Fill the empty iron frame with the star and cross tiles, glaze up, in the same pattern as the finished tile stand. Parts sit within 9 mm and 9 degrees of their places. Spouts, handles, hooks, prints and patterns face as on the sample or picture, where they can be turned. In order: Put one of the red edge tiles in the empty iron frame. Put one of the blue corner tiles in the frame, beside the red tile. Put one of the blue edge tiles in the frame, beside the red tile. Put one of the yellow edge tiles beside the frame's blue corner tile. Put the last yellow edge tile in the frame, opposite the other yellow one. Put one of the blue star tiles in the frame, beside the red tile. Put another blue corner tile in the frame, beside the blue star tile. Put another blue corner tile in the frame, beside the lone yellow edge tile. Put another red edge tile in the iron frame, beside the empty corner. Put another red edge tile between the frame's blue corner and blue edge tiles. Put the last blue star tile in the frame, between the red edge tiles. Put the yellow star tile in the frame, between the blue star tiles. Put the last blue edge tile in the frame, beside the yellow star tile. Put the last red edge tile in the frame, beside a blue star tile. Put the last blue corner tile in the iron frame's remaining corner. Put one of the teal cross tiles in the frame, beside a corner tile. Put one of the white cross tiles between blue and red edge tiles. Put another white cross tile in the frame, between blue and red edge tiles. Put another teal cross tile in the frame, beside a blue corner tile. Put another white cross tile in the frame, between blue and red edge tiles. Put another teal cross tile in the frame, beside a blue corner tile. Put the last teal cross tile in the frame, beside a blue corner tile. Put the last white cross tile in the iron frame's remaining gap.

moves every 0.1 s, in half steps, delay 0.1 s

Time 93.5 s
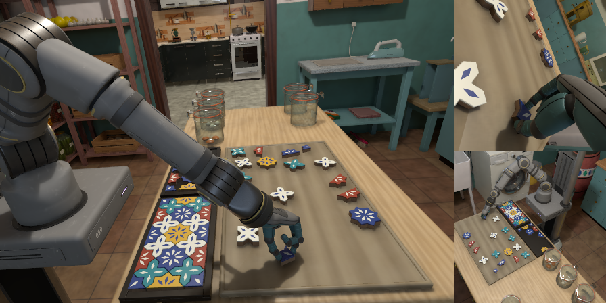C526 R520602346510598481592498539011t512522605i513555605m506537562e434503344

Rt501510497i501491497
R500498498t501510497i501490497m500500497
R500490498t501510498m500500497
R500480500
R500468500m500500497
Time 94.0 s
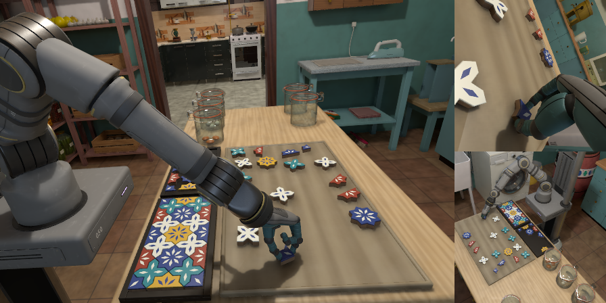C526 R520601346510598481592498539009t513524604i513554605m506537558e434503344

R499460504500498500500
R490462520500488500500
R478472541502474500500m500500498
R467484556500462500500
R462490565500458500500
